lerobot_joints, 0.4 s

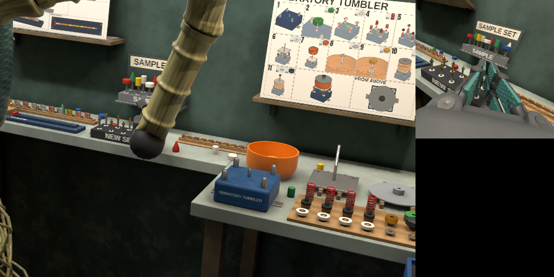R joints 110 21 9 127 -79 77 -19, 564 -38 93, 40 92 0, 92 -40 -1, 9. Torso joints 714. Camera -31 -1448 520, 47 83 -30, 88 -47 8
{"j1.pos": 110.1, "j2.pos": 21.1, "j3.pos": 9.2, "j4.pos": 127.0, "j5.pos": -78.7, "j6.pos": 76.8, "j7.pos": -19.3, "grip.pos": 8, "t1.pos": 714.0}

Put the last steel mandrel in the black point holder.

{"j1.pos": 109.0, "j2.pos": 21.0, "j3.pos": 9.3, "j4.pos": 126.2, "j5.pos": -78.7, "j6.pos": 77.1, "j7.pos": -19.7, "grip.pos": 0, "t1.pos": 714.0}
